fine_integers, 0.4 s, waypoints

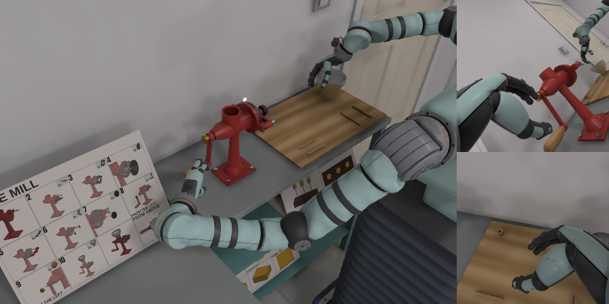R 526 -75 999, -22 61 -76, 89 -19 -41, 49, tips 12 9 105, 20 70 106, 5 71 105. L 413 486 993, 45 -63 -63, -46 44 -77, 42, tips 13 -12 104, 20 -66 105, 6 -67 105. Base. Camera -228 931 1779, 58 -47 -67, -63 -77 0
52647,-7456,99855,-19988,-14171,-2459,4925,1248,869,10487,1967,7018,10573,549,7090,10507,41339,48608,99300,-9573,24844,-12253,4180,1280,-1186,10441,1993,-6581,10486,558,-6673,10513,0,0,0

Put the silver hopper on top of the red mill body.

53330,-14673,99346,-19977,-17557,-2838,4947,1319,914,10483,1965,7038,10573,548,7083,10574,40898,48778,99245,-9008,24528,-11513,4121,1264,-1199,10442,1991,-6559,10480,577,-6718,10532,0,-28,1
